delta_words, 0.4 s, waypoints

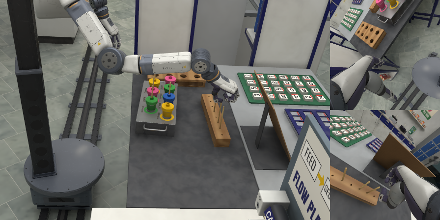R 288 776 1188, 8 100 1, 100 -8 5, 7, tips 18 31 107, 18 63 108, 6 44 74, -10 40 66, -21 39 59. L -245 823 1744, -28 96 10, -91 -29 28, 96, tips 15 12 123, 21 -106 124, 4 -106 125, -13 -107 122, -28 -104 102. Base. Camera 953, 4 57 82, 100 -7 0

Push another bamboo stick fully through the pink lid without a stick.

R right 3 down 42 away 3 tipleft 1 close 1t500500500i500500500m500500500r500500500l500500500 L right 0 B500500500
